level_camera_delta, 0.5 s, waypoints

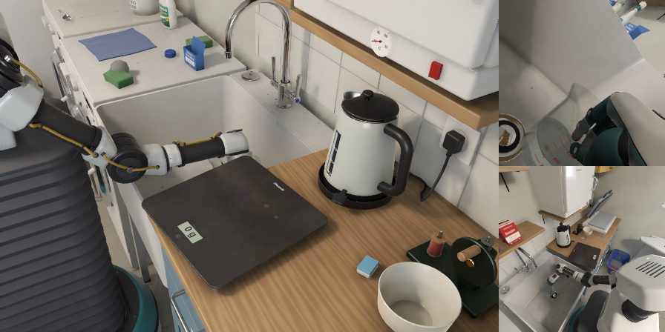R -58 911 1146, 7 93 36, -37 -31 88, 0, tips 16 40 123, 21 56 125, 2 51 125, -13 55 121, -28 63 109. Camera 1605, 0 61 79, 100 0 0

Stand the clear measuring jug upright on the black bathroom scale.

R478476509501485501500t501528486i499485493m503491495r500497499l500498499
